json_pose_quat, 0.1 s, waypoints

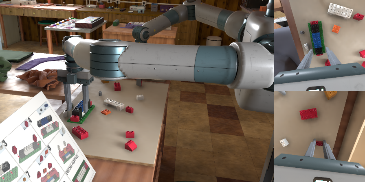R 578 -330 38, 0 0 -100, 10 -99 0, 30. L 725 93 64, 0 0 -100, -100 -6 0, 58. Base. Camera 254 974 580, 23 -89 -41, -96 -26 3
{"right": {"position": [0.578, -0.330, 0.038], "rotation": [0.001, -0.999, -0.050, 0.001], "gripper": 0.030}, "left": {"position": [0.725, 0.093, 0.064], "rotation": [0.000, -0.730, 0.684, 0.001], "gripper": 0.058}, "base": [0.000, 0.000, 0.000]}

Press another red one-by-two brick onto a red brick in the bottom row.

{"right": {"position": [0.609, -0.270, 0.080], "rotation": [0.002, -0.994, 0.108, 0.000], "gripper": 0.020}, "left": {"position": [0.652, 0.075, 0.099], "rotation": [0.001, -0.666, 0.746, 0.001]}}
